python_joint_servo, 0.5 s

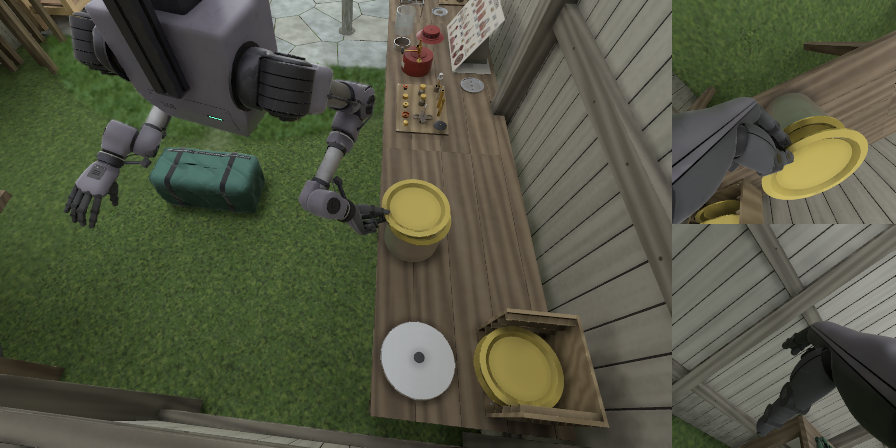R joints -55 14 138 -24 -18 16, 285 -303 1094, 52 -19 -83, 84 26 47, 96, tips 15 -12 123, 26 106 124, 5 106 125, -16 106 122, -40 102 103. L joints -56 9 127 -29 -101 -52, -34 448 1024, -51 85 -12, -3 13 99, 0, tips 14 -40 124, 21 -52 125, 5 -52 126, -12 -43 56, -28 -40 51. Torso joints 642. Base. Camera 514 510 1867, -47 -19 -86, -35 94 -2
right.servo_j([-0.958, 0.251, 2.413, -0.421, -0.316, 0.284])
right.gripper.move(0.096)
right.move_thumb(0.015, -0.012, 0.123)
right.move_index(0.026, 0.106, 0.124)
right.move_middle(0.005, 0.106, 0.125)
right.move_ring(-0.016, 0.106, 0.122)
right.move_little(-0.040, 0.102, 0.103)
left.servo_j([-0.972, 0.165, 2.209, -0.513, -1.765, -0.908])
left.gripper.move(0.000)
left.move_thumb(0.014, -0.040, 0.124)
left.move_index(0.021, -0.052, 0.125)
left.move_middle(0.005, -0.052, 0.126)
left.move_ring(-0.012, -0.043, 0.056)
left.move_little(-0.028, -0.040, 0.051)
torso.move(0.642)
base.move(0.000, 0.000, 0.000)

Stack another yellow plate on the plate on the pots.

right.servo_j([-0.956, 0.242, 2.417, -0.405, -0.318, 0.261])
right.move_index(0.026, 0.105, 0.124)
left.servo_j([-0.980, 0.195, 2.170, -0.432, -1.666, -0.850])
left.move_thumb(0.020, -0.073, 0.106)
left.move_index(0.020, -0.034, 0.117)
left.move_middle(0.005, -0.033, 0.115)
left.move_little(-0.027, -0.040, 0.051)
